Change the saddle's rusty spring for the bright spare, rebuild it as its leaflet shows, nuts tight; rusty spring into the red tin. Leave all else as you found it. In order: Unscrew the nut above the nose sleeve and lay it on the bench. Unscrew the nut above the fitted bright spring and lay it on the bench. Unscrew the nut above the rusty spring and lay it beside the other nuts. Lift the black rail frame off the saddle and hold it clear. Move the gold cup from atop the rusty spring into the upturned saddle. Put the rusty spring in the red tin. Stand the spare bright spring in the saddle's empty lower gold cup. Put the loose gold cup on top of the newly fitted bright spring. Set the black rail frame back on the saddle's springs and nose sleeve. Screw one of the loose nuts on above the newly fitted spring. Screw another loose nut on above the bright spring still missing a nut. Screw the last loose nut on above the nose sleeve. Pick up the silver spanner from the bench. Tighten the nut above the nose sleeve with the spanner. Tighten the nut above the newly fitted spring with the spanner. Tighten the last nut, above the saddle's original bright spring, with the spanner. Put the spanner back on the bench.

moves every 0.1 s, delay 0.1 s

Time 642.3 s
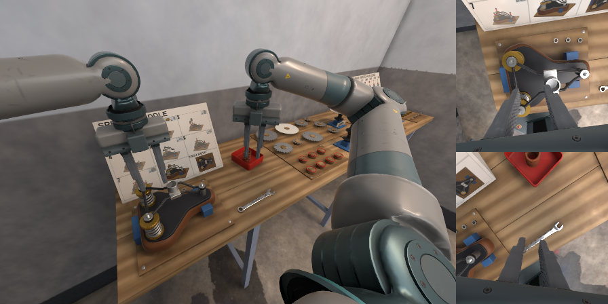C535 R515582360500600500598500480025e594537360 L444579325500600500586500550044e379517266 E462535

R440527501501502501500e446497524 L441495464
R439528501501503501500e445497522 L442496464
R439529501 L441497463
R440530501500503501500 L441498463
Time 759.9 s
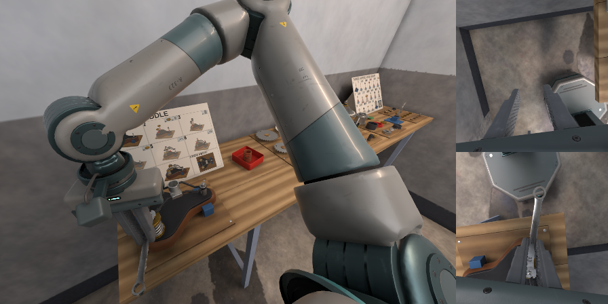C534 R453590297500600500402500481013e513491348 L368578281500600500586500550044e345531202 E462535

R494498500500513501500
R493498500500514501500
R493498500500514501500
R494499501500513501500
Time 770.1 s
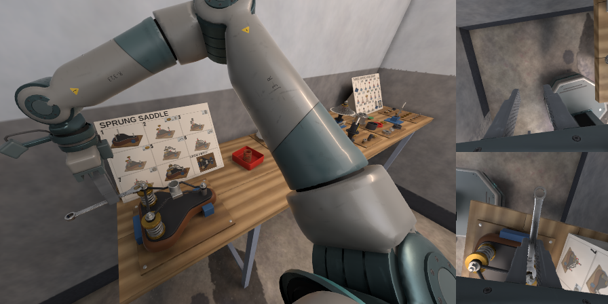C534 R421590323500600500441500581013e499493343 L369578281500600500586500550044e345531202 E462535

R501493499
R502486499500497500500
R507476498500484500500
R515471497500469500500
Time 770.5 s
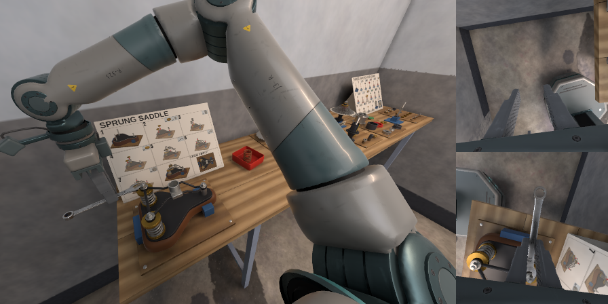C534 R421585323500600500434500575013e500493342 L369578281500600500586500550044e345531202 E462535

R529472493500455500500
R541479490500446500500
R548493488500442500500
R548506488500441500500
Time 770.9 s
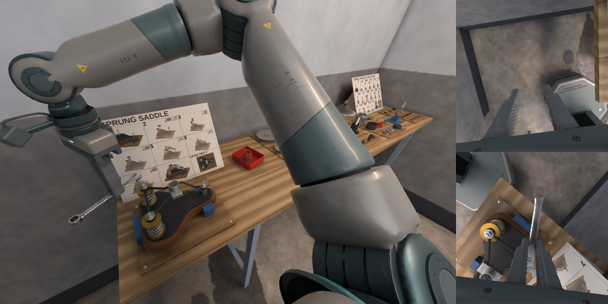C534 R434579320500600501403500524013e510493348 L368578281500600500586500550044e345531202 E462535

R538519490499447499500
R526526493499455499500
R514525496499471499500
R506520498
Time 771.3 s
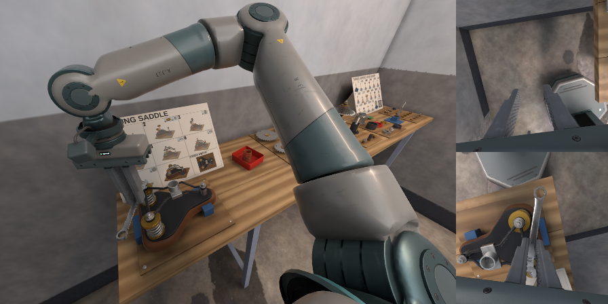C534 R442586318500600500402500478013e515501355 L368578281500600500586500550044e345531202 E462535

R503512499
hold
hold
hold
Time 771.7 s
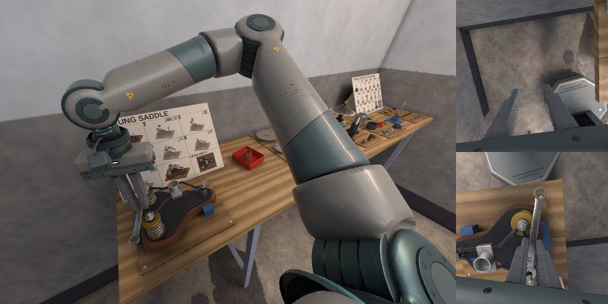C534 R442590318500600500403500475013e515503357 L368578281500600500586500550044e345531202 E462535

hold
R500500502500499500500e499499499
R500500504e499500500
R499500505
R499500505
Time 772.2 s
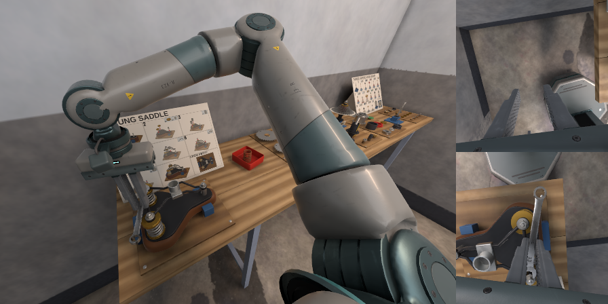C534 R442590319501600500404501474013e515502356 L368578281500600500586500550044e345531202 E462535

R498500503
R497500502500502501500
R496499501501505501500
R495499501501507501500
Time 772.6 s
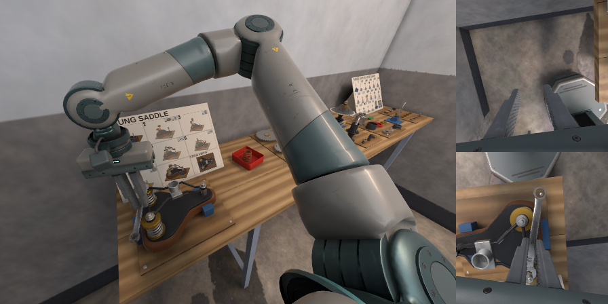C534 R441590319500600500403500476013e514503356 L368578281500600500586500550044e345531202 E462535

R494499502500508500500
R493499504500509500500
R492499506500510501500
R492499507501510501500
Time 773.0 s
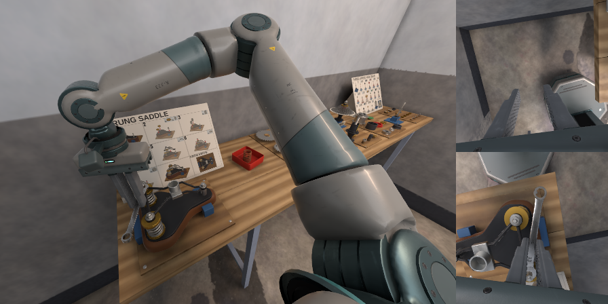C534 R438590321501600499401501486013e513502356 L368578281500600500586500550044e345531202 E462535

R495499505
hold
hold
hold
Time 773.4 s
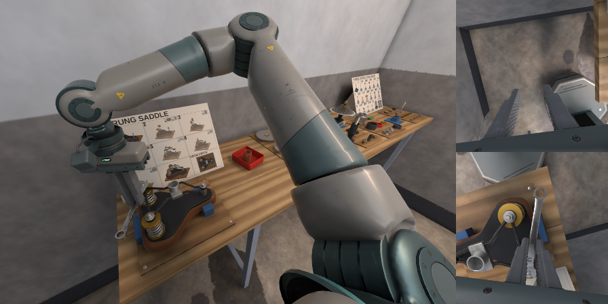C534 R437590322500600500400500492013e512502355 L368578281500600500586500550044e345531202 E462535

hold
R499499501500502501500
R497499501500507501500
R495499501500511500500
R493499501500514500500
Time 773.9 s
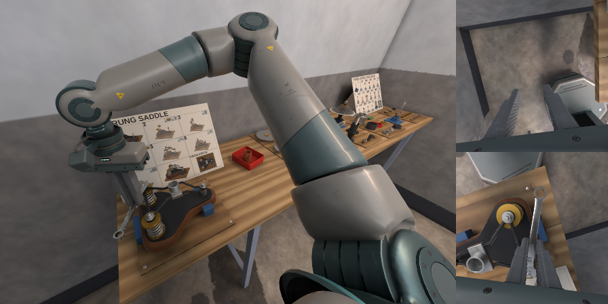C534 R436590321501600500400501499013e511502355 L368578281500600500586500550044e345531202 E462535

R492498501500516501500
R492498501500517501500
R492498502501517501500
R492498502501517501500
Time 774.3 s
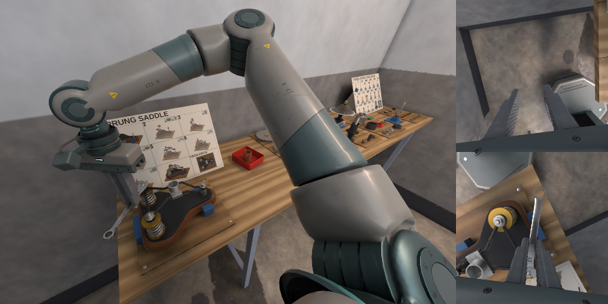C534 R433590322501600499401501514013e509501353 L368578281500600500586500550044e345531202 E462535

R492498503501516501500
R492498503501516501500
R492498503501517501500
R492498504501517501500
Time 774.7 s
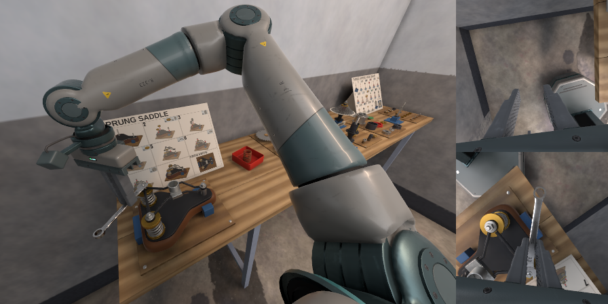C534 R431590322501600499405501531013e507500352 L368578281500600500586500550044e345531202 E462535

R493498504501517501500
R493498504501516501500
R494498504501515501500
R494498505501514501500
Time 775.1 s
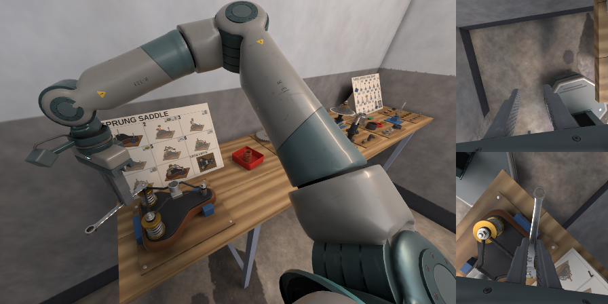C534 R429590323500600499411501546013e506499350 L368578281500600500586500550044e345531202 E462535

R495498505501514501500
R495498505501514501500
R501499500500499501500
hold
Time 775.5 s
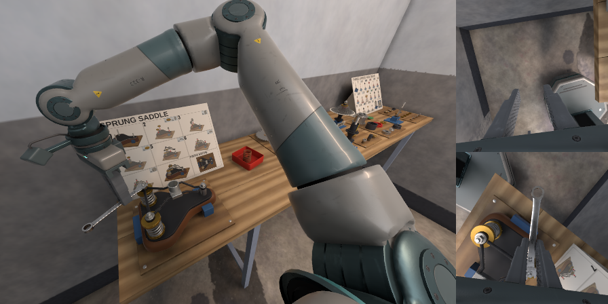C534 R428590323501600499415501552013e504498350 L368578281500600500586500550044e344532202 E462535

hold
hold
hold
R501499500
R501499500500500500500
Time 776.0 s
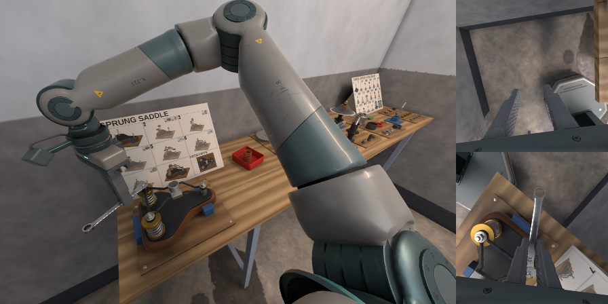C534 R428590323501600499413501549013e505499350 L368578281500600500586500550044e345531202 E462535

R503499499500497500500
R503499498500496500500
R503498493500496500500
R501498489
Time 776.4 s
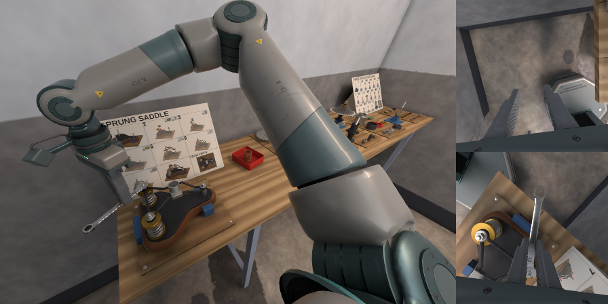C534 R429590322501600499411501545013e505499350 L368578281500600500586500550044e345531202 E462535

R500498485
R499498486
hold
hold
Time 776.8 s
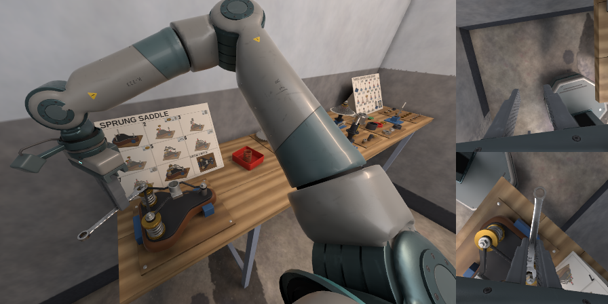C534 R428590318501600500411501545013e503498348 L368578281500600500586500550044e345531202 E462535

hold
hold
hold
R502492499
R503484500
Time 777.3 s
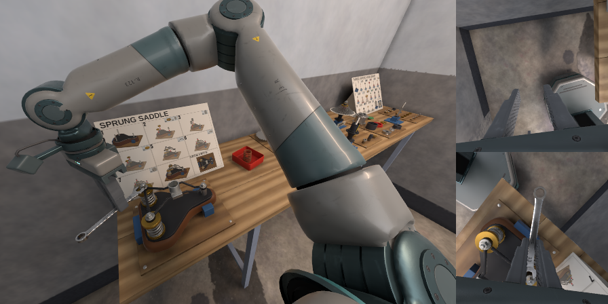C534 R428590318501600499411501545013e503497348 L368578281500600500586500550044e345531202 E462535

R511473503500502501500
R523468507500505500500
R541472512500507500500
R556480517500508500500
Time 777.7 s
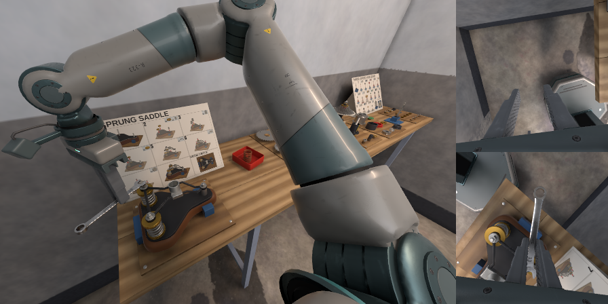C534 R434581320500600500413500549013e512493349 L369578281500600500586500550044e345531202 E462535

R566492521499508500500
R570500522499509499500
R570506522499509499500
R569511522500509499500e567509512
